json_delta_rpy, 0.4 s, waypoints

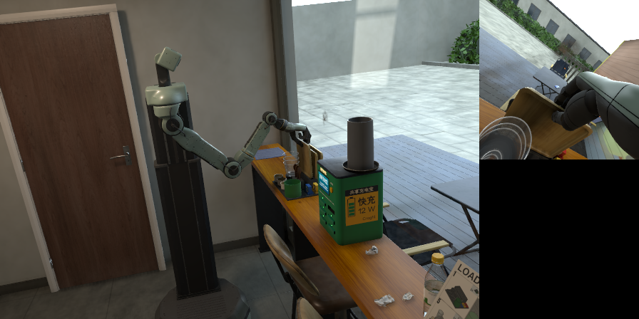R -1 714 245, -2 31 -95, 1 95 31, 2, tips 20 45 148, 30 65 150, 8 66 150, -13 51 67. Base. Camera 2054 9 881, -94 15 -31, 19 98 -11

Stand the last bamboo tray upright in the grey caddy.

{"arm": {"position": {"x": -0.3, "y": -3.1, "z": -2.2}, "grip": 0.00, "thumb": {"thumb_x": 4.3, "thumb_y": 21.9, "thumb_z": -8.7}, "index": {"index_x": -2.5, "index_y": -13.5, "index_z": -5.8}, "middle": {"middle_x": -0.8, "middle_y": -9.5, "middle_z": -4.5}, "ring": {"ring_x": 0.0, "ring_y": 0.0, "ring_z": -0.1}}, "base": {"forward": -0.1, "left": 0.0, "turn_left": 0.0}}
